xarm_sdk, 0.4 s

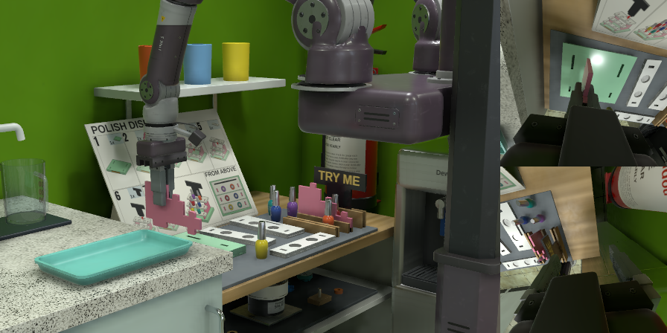R 417 -391 221, 0 0 -100, 0 -100 0, 94. L 474 188 136, -1 -1 -100, 3 -100 1, 10. Base. Camera -646 1193 493, 65 -74 -19, -75 -66 0
right.set_servo_cartesian([416.5, -391.4, 220.6, -179.9, 0.1, 0.0])
right.set_gripper_position(850)
left.set_servo_cartesian([473.8, 188.0, 136.3, 179.6, 0.3, 1.6])
left.set_gripper_position(89)
base.move(0.0, 0.0, 0.0)

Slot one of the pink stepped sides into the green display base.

right.set_servo_cartesian([416.6, -391.2, 220.6, -179.9, 0.0, 0.0])
left.set_servo_cartesian([481.2, 222.2, 96.6, 180.0, 0.0, 1.8])
left.set_gripper_position(0)
base.move(0.0, 0.1, 0.0)
